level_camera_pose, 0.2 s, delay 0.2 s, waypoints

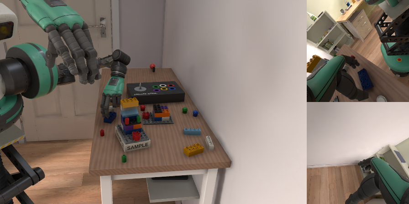R -149 152 461, 0 100 0, 85 0 -53, 96, tips 15 -12 123, 21 106 124, 4 106 125, -13 107 122, -28 104 102. L -162 489 952, 0 100 0, 23 0 97, 78, tips 15 -1 125, 24 -93 126, 6 -94 126, -10 -40 66, -21 -39 60. Base. Camera 537, 2 43 90, 100 -4 0
R463538365500600500585500447096t500500500i500500500m500500500r500500500l500500500 L459622488500600500523500597078t500500500i500500500m500500500r500500500l500500500 B500500500

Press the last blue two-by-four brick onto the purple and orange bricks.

L459623488500600499523501597077m500499500r500500499l500499500 B501500500
